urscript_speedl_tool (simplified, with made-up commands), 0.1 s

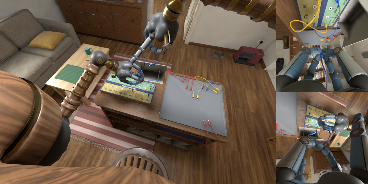R 66 363 498, -26 94 23, -66 -35 66, 0, tips 0 -8 164, 129 0 171, 0 7 164, -115 0 177. L 18 586 493, 78 62 4, -37 41 83, 5, tips 0 12 178, 14 0 179, 1 -13 179, -11 0 178. Base. Camera 811, 0 83 55, 100 0 0

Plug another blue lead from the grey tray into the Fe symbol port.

right: speedl(in_tool([-0.018, -0.089, 0.102, -0.12, 0.21, -0.30]), a=5)
right: rq_move(254)
right: set_thumb([0.000, 0.000, 0.000])
right: set_index([0.000, 0.000, 0.000])
right: set_middle([0.000, 0.000, 0.000])
right: set_ring([0.000, 0.000, 0.000])
left: speedl(in_tool([0.070, 0.042, 0.055, -0.30, 0.60, 0.12]), a=5)
left: rq_move(255)
left: set_thumb([0.000, 0.000, 0.000])
left: set_index([0.000, 0.000, 0.000])
left: set_middle([0.000, 0.000, 0.000])
left: set_ring([0.000, 0.000, 0.000])
set_base([0.000, 0.000, 0.00])
